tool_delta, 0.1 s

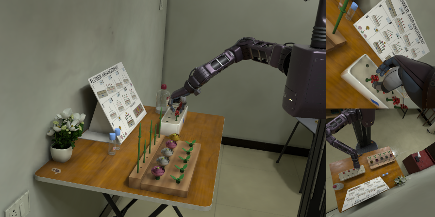R 101 502 1519, 4 98 18, -98 1 20, 22, tips 13 22 105, 20 56 105, 6 57 106, -8 34 56, -18 33 50. Base. Camera 616, 2 31 95, 100 -7 0

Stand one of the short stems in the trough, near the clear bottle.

R497500486500500500501t500500500i500500500m500500500r500500499l500500500 B500500500
